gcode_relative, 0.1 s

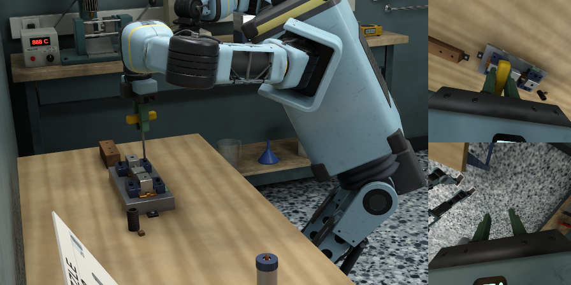R 441 -257 164, 0 -1 -100, 91 -42 0, 39. L 427 297 148, 0 0 -100, -68 73 0, 18. Base. Camera -73 1671 587, 21 -92 -32, -98 -21 -4

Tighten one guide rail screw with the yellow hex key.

T2 G91 G1 X0.0 Y0.0 Z0.0 A-0.1 B0.1 C-11.2 S12.4
